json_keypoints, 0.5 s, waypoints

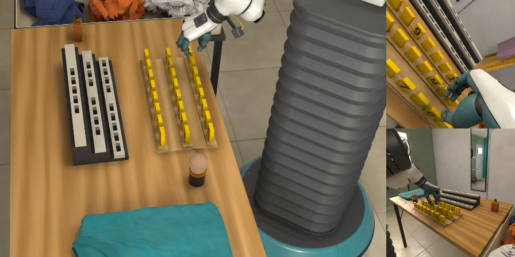R 170 -405 120, -22 -16 -96, 72 -69 -5, 21, tips 15 28 124, 24 65 125, 6 65 125, -10 40 66, -21 39 59. Base. Camera 1541 267 1322, -64 -30 -71, -48 87 6
{"arm": {"points": [197.2, -385.7, 235.1, 155.5, -390.4, 120.8, 185.2, -419.0, 118.6], "thumb": [15.0, 28.5, 124.1], "index": [23.7, 64.9, 125.4], "middle": [6.0, 64.7, 125.5], "ring": [-10.1, 40.3, 66.0], "little": [-21.1, 38.8, 59.4]}, "base": [0.0, 0.0, 0.000]}

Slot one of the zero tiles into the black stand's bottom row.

{"arm": {"points": [170.1, -394.7, 221.1, 133.5, -398.4, 105.0, 159.9, -430.3, 105.1], "thumb": [14.6, 28.3, 124.5], "index": [23.7, 64.6, 125.5], "middle": [6.0, 64.8, 125.5], "ring": [-10.2, 40.5, 66.2], "little": [-20.8, 38.8, 59.5]}, "base": [0.0, 0.1, 0.000]}
